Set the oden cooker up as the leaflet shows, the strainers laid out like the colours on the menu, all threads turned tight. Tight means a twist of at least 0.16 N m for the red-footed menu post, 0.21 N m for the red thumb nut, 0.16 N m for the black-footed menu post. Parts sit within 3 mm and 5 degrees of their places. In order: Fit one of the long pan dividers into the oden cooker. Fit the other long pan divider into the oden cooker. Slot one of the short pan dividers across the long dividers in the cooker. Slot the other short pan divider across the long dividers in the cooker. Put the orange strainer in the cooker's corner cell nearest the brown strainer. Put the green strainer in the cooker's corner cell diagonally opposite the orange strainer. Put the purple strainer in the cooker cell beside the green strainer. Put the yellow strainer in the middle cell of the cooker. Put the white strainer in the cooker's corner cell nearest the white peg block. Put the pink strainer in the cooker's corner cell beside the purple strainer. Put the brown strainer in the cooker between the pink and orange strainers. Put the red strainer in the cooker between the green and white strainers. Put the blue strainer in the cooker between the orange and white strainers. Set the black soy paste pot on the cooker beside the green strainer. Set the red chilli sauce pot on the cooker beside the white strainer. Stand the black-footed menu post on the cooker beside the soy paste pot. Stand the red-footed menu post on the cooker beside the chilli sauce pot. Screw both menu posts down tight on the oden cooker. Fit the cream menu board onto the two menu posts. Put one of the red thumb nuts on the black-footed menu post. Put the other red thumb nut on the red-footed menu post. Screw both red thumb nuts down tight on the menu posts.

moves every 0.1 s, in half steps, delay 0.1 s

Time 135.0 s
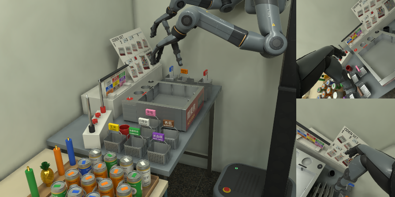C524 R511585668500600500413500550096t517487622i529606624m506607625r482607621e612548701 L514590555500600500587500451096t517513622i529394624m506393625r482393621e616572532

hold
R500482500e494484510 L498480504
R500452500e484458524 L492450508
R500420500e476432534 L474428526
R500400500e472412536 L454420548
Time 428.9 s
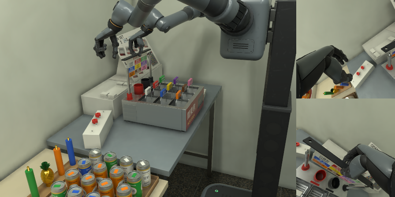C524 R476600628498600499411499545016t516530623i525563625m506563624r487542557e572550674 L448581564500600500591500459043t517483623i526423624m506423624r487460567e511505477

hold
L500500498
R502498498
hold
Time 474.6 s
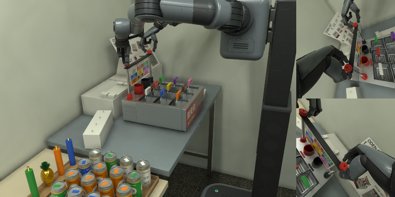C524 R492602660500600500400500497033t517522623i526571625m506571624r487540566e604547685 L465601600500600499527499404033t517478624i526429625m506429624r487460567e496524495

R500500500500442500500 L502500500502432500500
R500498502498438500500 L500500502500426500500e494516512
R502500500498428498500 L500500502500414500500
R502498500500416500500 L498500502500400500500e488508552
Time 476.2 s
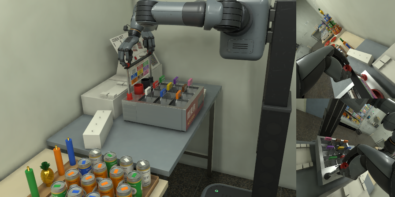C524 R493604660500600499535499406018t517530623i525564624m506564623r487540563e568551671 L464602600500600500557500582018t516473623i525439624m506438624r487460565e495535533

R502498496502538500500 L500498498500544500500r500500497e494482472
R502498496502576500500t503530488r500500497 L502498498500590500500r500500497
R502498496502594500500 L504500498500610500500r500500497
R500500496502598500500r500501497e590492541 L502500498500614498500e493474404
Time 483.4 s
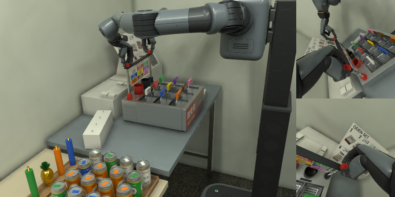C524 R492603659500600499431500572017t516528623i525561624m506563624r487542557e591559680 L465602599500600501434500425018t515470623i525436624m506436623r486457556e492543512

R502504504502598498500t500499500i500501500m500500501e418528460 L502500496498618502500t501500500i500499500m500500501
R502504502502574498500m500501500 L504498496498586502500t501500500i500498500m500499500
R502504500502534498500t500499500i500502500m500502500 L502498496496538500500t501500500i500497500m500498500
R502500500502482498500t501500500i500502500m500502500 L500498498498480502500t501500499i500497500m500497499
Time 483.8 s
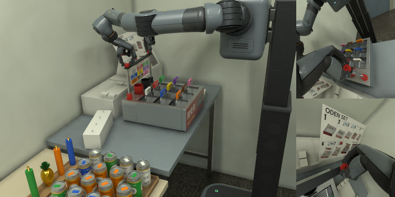C524 R491604660500600499484501599022t516525624i525562624m506564625r487542557e579563674 L465602599501600501401501486023t515474624i525435624m506435624r486457556e495544532

R502496500502436500500t501498500i500503500m500503500 L500498500498424504500t500501499i500496500m500496500
R504494498500410500500t501495499i501508500m500507500r500499504e574464540 L500494498498390502500t501504499i500496500m500496500r500502504e483490372
R504492498500402500500m500505500r500499505 L502492498500382500500t501504500m500497501r500501505
R502494498500404500500t500498500r500499505 L500494498500386500500m500498501r500501505e503468382
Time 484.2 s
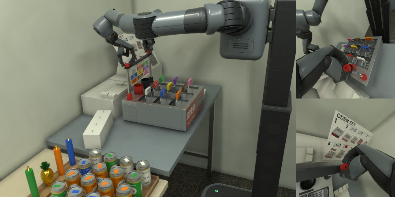C524 R492603659500600500439500579031t517522623i525568624m506570625r487542559e592557681 L465602599500600499425500434030t516477623i526430624m506431624r487458558e492543510

R502496500498412500500t500501500m500501500r500499505 L500496500502394500500t501501501i500499501r500501505e509452408
R500498502498420500500r500499504 L498498502502404502500r500501505e514426438
R500500502498432500500r500500503 L498500502502418502500i500499500m500499500r500501504e514416468
R500500502498442500500r500500502 L500500498502432500500
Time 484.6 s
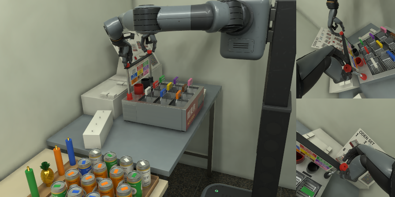C524 R492603659501600500404501528033t517522623i526571624m506572625r487540565e602551684 L465601599500600499491499400033t517479623i526429625m506429624r487459565e494529496

R500496502500446502500 L500498498502436500500
R500498498500446502500 L502500498502436500500
R500500498498444500500e498472502 L504500500502436500500
R500500500498442498500 L502500502500434500500
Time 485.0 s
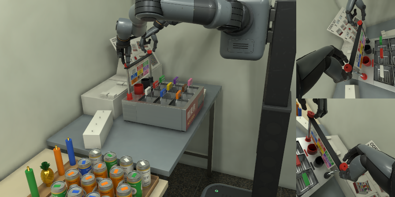C524 R492602659500600500401500486033t517522623i526571624m506572625r487540567e604546685 L465601599500600499539499408033t517479624i526428625m506428624r487460566e496525494

R500498502500440500500 L500500502500428500500
R502500500500428500500 L500500502500412500500e490516530
R502498500498414500500 L498500502500400500500
R502500498498406500500 L498500504500390502500e486508576
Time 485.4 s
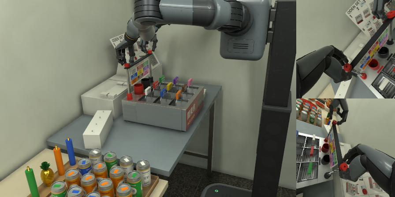C524 R492602659500600501420501440033t517522623i526571624m506572625r487540567e597546684 L465601599501600500585499447033t517479624i526428625m506428624r487460566e494528500

R502500500498404500500 L496502502500386502500
R500502500498400500500 L498504500498384500500e495516600
R500506500500400498500t500501500i500498500m500497500 L498506498498384500500t500498500i500502500m500502500
R500506498500402498500t500507500i499493500m500492500 L500504498498382500500t500492500i499507500m500507500e509528598
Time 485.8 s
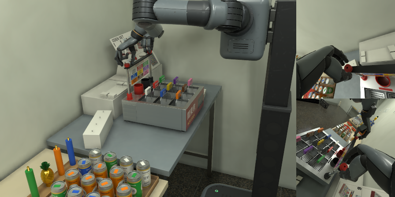C524 R492603660499600500480499402033t517522623i526571624m506572625r487540567e580551678 L464602600500600501596500529033t517478624i526428625m506428624r487460566e492532520

R502502498500406500500t500511500i499489500m500488500 L502504498498386500500t500488500i499511500m500512500e517512594
R502500500502440500500t500511500i499493500m500494500 L502500500498428500500t500498500i500500499m500500499e516490564
R502500500502476498500t500499500i500499500m500497500 Lt502489497i500501499m500500498r500500499
Rt500510497i500495498m500495497r500500499 L500500496500496498500t504478492i500506497m500505496r500500497
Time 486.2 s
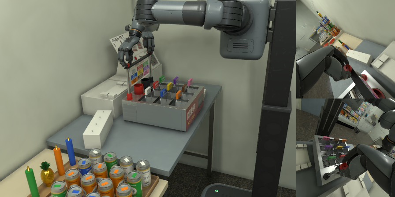C524 R493603660499600499534499406020t517527624i525564625m506563625r487540567e568552671 L465602600499600500558501581023t515474624i525434624m506435624r487460566e495533533

R500502498t502523492i499489496m500489494r500500497 Lt505470488i499512496m500511495
Rt502526491i499488496m500488494 Li499512496r500500497
Rt502522493i499490497m500490496r500500497 Lt505470488i499515496m500511497r500500497
Rt502522493r500500497 L496498496r500500497
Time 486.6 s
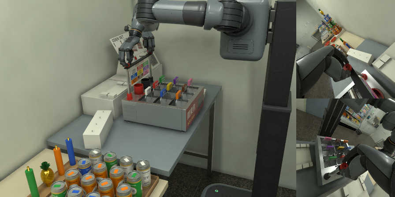C524 R493603660500600499535500406018t517528623i525563624m506562624r487540564e567552671 L465602600500600500558500582017t515470623i525435623m506437622r487460563e495533533

R500500496t503525491i499488496m500488495r500500497 Lr500500497
Rt503529489i499487495m500487494r500500497 Lr500500497
Rt504531487i499485494m500486493r500500497
Ri499486495
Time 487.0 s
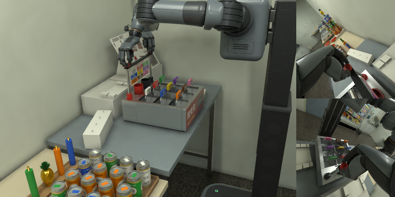C524 R493603660500600500535500406018t517528623i525563624m506562624r487540560e567552671 L465602600500600500558500582017t515471623i525436624m506438623r487460559e495533534

Rr500501498 Lr500499499
R500500496502518500500 L496500496500522500500
R500500496502558500500e548500532 L496500496500568500500
R500502496502588500500r500501499 L496500496500602498500r500499499
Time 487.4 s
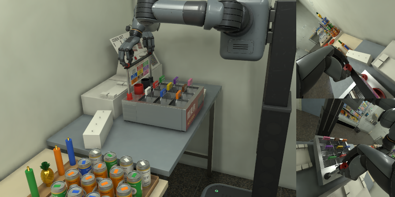C524 R493604660500600500516501401017t517529623i525563624m506562624r487541558e572552674 L465602600499600499575501566017t515471623i525436624m506439623r487459558e494531529

R498502496500596500500e592492545 L496500498500614498500
R498502496500598500500 L496500498502618498500
R498502496500598500500 L496502498502618498500e503482398
R496502498500598500500 L498502500500616498500
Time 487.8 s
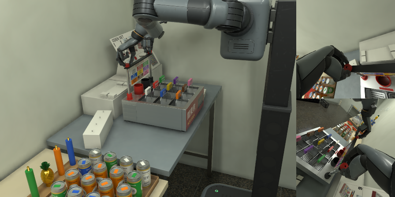C524 R492603659500600501446501416017t517528623i525562624m506562624r487542557e591549682 L464602600499600500599501486017t516471623i525436624m506439623r487458557e493527508

R496504498500592500500 L500500500500610498500
R496504500502586500500 L500500500502602498500e514484440
R498504500502572502500 L500500500502586498500
R498502500500558502500e522506502 L500500500502572498500e510466490
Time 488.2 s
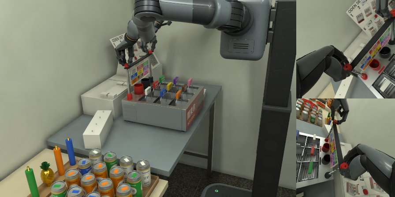C524 R492603659501600501407501464017t517528623i525562624m506562624r487542557e602544685 L464602599499600500563500423017t516470623i525435624m506438623r487458557e495523496

R498502500500554502500 L500500502500566498500
R496502500502552502500 L500500502500562500500
R496502502502550500500 L500500500502558500500e498498510
R496502502500548500500 L500500502500556500500e490540498
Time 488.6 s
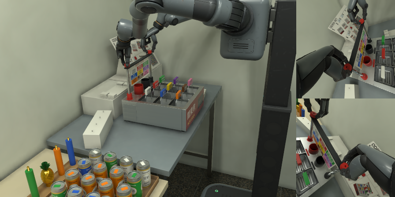C524 R492603659500600500400500502017t517528623i525562624m506562624r487542557e603547685 L464603600500600500521500402017t516470623i525435624m506438623r487458557e496519498

R496504502502546500500 L500500502500556500500e486566496
R498504502502552500500 L502500502498560500500e486584502
R498504502500568500500 L504500502498578500500
R498504502500580500500 L504502502498596498500e488584554
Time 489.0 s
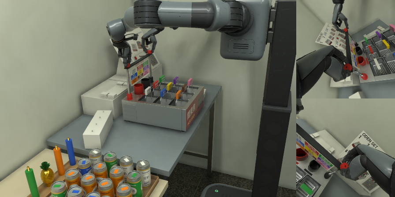C524 R492603659500600499410500543017t516528623i525562624m506562624r487542557e600552684 L464602600499600500472500404017t516470623i525435624m506438623r487458557e493535500

R498504504502590500500 L504502500498608498500i499516494m500511494r500499500
R498504504502596498500t503525491i499489496m500489495 L504502500498614500500t503477492i499513496m500509496
R500502504502598498500t501510498i500496499m500496499 L504502500498616500500t501491498i500505499m500504499e509510632
R500502502502594498500t501500500i500501500m500501500 L504500498496610502500t501500500i500499500m500500501r500501500
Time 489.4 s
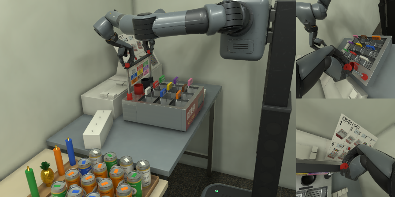C524 R492603660500600499459501591018t516527623i525562624m506562624r487542557e585559678 L464602600500600502410501456018t515471623i525435624m506438623r486457557e493545522

R502502502502562498500t501500500i500502500 L504500498496574502500t501500499i500498500m500499500
R502502500502518500500t501500500i500503500m500502500 L502500498496522502500t500500499i500497500m500498500
R500500498502468500500t501499499i500503500m500502500e524484516 L500498498498462502500t500500499i500497500m500497500
R500496498500424500500t501497499i500505500m500506500r500500501 L498496498498410502500t500503500i500495500m500494500r500500501e479494394
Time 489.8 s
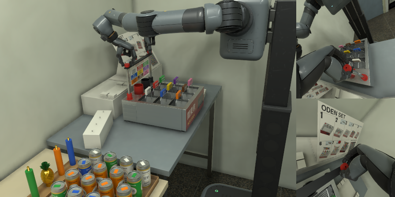C524 R491604660500600500474500597024t516524623i525565624m506564624r487542557e581561676 L465603600500600501403501475024t516475623i525432624m506436623r487458557e494545529

R502494498500406500500t501496500i500505501m500508500r500499505 L498492498498388502500t501504500m500494500r500501505
R502494498500402500500i500504501m500506501r500498506 L500492496500384500500t501504501m500495501r500501505e495476374
R502494498500406500500t500499501i500503501r500498506 L500496498502388500500t501502500m500497501r500501506
R502498500498412500500t500501500i500502500r500499505e558462518 L498498500502394500500t500500501r500501505e509448412
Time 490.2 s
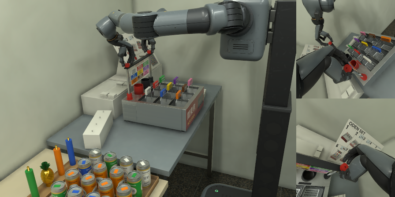C524 R492603659501600501417500556034t517521623i526570625m506572625r487540563e596554683 L465601599500600499454499411033t517479623i526429624m506430624r487459562e492540503

R500500500498424500500t500501500 L498498500502408500500t500499500e514422446
R498498502498436502500t500501500 L498498500502424502500r500500502e514416474
R500498502498444502500 L498500498502434502500
R500498500498448500500 L500500498502438500500r500500501
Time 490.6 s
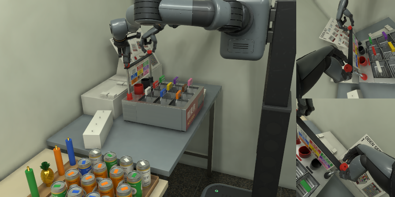C524 R492603659500600500400500509034t517522623i526572625m506572625r487540566e603548685 L465601600500600499513499401032t517478623i526429624m506429624r487460566e495525496

R500498498500446500500e502474502 L502500498500436500500
R500500498500444500500 L500500500500434500500
R500500500498442500500 L500500500502432500500
R500500500498438500500 L500500502500426500500e492518516
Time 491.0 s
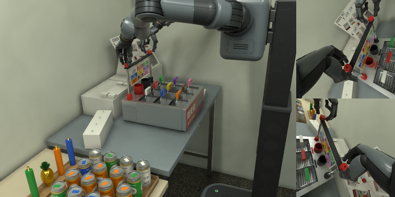C524 R492603659500600500405500467033t517522623i526572625m506572625r487540566e602544685 L465601599500600500559500419032t517478623i526429624m506429624r487460567e495526495

R502500500500426498500 L500500502500412500500
R502498500500416500500 L498500502500400500500e486512556
R502500498498408500500 L498502502500392500500
R502500498498402500500 L498502502498386502500e491512592
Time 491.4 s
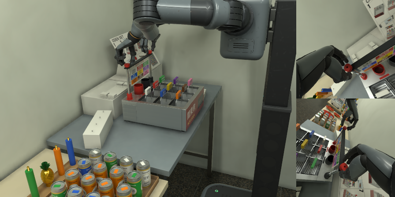C524 R492603659500600501441500419033t517522623i526572625m506572625r487540566e593547683 L464601600500600501598500480032t517478623i526429624m506429624r487460567e493529505

R502504498498400500500 L500506500498384500500
R500504500500400500500t500503500i500496500m500496500 L498504500498382500500t500497500i500502500m500503500e505518606
R500504500500402498500t500508500i499491500m500490500 L500504498498382500500t500492500i499507500m500508500
R502504500500412498500t500511500i499488500m500488500 L502500498498394500500t500489500i499510500m500511500e517516588
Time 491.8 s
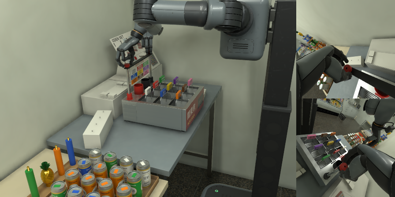C524 R492604659499600499512499401026t517525623i525568625m506567625r487540566e573551675 L464602600500600501578500563027t517476623i526431624m506432624r487460567e493534527

R502502500502448498500t500502501i499494500m500494500e452494470 L504502498498438500500t501500500i500503500m500501500
R502500498502482498500t500501499i500498499m500499499 Lt502493498m500499499r500500499
Rt501515495i499493497m500495496r500500499 L500500498t503480493i500505497m500505496r500500497
Rt502527490i499487495m500489494r500500497 L500500498500500498500t504469488i499512495m500512494
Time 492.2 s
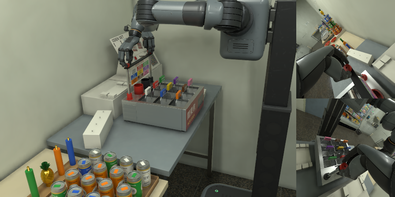C524 R493604659500600499535499406020t517526624i525563625m506562624r487540566e567550671 L465603600500600500558500582020t517472623i525435624m506437623r487460565e495534533

R500500500502500500500t503534486i499485494m500486493 Lr500500497
R500498498t503532487i499485494r500500497 Lt504470489i499515496m500511496r500500497
R500498498502508500500i499484494r500500497 L496498496500510500500r500500497
R500498498502544500500m500485494r500500497 L496498496500552500500r500500497
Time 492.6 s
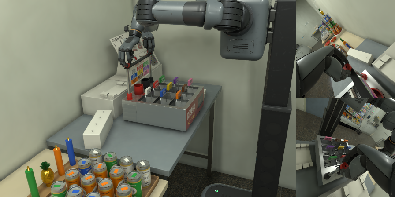C524 R493604660500600500532500405017t516528623i525563624m506562624r487540562e568550671 L465603600500600500560500580017t516471623i525435624m506438623r487460561e495534533

R500500496502580500500r500500497 L494498496500596500500t505470488r500500497
R500500496500596500500e588494545 L494500496500614498500e489474406
R498500498500598500500t505532487r500501498 L494500498502616498500r500499498
R498500498500600500500 L496500498502620498500e501478398
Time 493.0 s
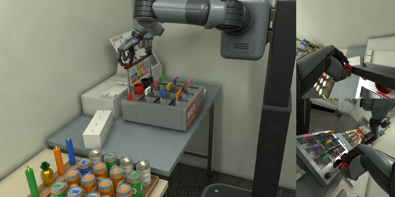C524 R493604659500600501467501406017t515528623i525562624m506562624r487540559e585550680 L464603600500600500599500515017t519471623i525435624m506440623r487460558e492529515

R498502498500598500500 L496500500502618500500
R498502500500594500500t506532487m500485493r500501499 L496500502502614500500t499470487r500499499e512490420
R498502502502586500500 L498500502502606500500
R496502500500564500500 L498498504502578500500t494471488i499517494m500507497r500499499
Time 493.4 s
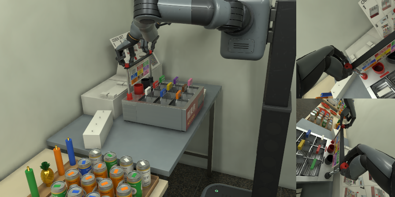C524 R492604659501600501414501449017t516528623i525562624m506562624r487542558e600544684 L464603599500600499578500438015t525469623i525433625m506441622r487458557e494527498

R498502502500496500500t506532487r500501499 L498502502500496500500 B500500500
Lt491472489
hold
hold
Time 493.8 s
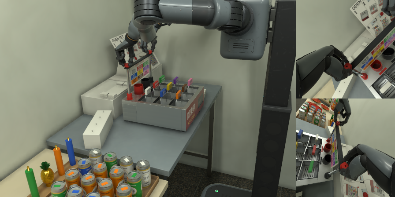C524 R492604659500600500415500447017t518528623i525562624m506561624r486543557e599544684 L464603599499600499580500440016t522470623i525433624m506441623r486458557e494527497

hold
L498498504500518498500
L498496508502532498500t493471487r500499500e504486494
L498496510502538498500
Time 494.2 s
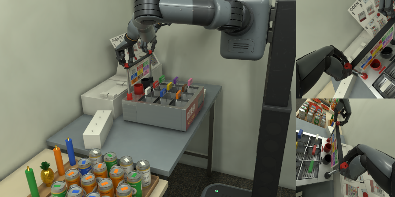C524 R492604659500600501415501447017t518528623i525562624m506561624r486543557e599544684 L464603599500600499573499432016t522470623i525433624m506441622r486457556e495526497

L500500500500496500500
Lt500471488i498521493m500508496
L500500502t505473490m500508497
hold
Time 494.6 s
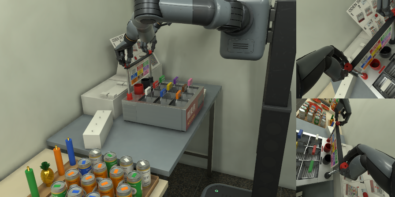C524 R492604659500600500415501447017t518528623i525562624m506561624r486543557e599544684 L464603599500600499575500433011t509466621i525434624m506443622r486457556e495526497

Lt508473490i498521493
Lt507478492i499517495m500507497
Rm500487494 Lt502491498i500507499m500503499
Lt499500500i500499500m500499500
Lt499501500m500499500
Lt500501499i500498499m500498499
Lt500502499i500498499m500498499
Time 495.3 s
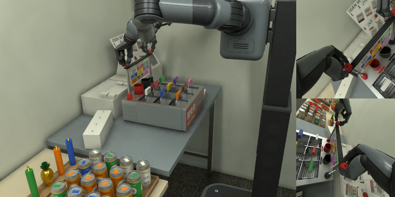C524 R492604659500600501415501447017t518528623i525562624m506561624r486543557e599544684 L464603599500600499574500433015t509469622i525432625m506442623r486457556e495526497

Lt501506500i500495500m500493501r500501501
Lt504511501i501491500m500484502r500501505
Lt505509501i501493500m500483502r500503507
Lt505506501i500498500m500491501r500502507
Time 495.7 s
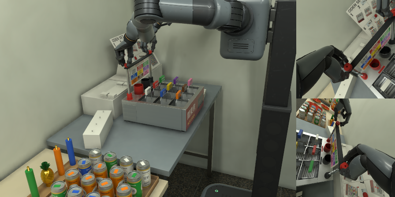C524 R492604659500600501415501447017t518528623i525562624m506561624r486543557e599544684 L464603599500600499574499433033t512477622i526425624m506430624r487458560e495526497

Li500502500m500499500r500501505
Lt502501501m500502500
hold
Rt503532487 Lr500500501
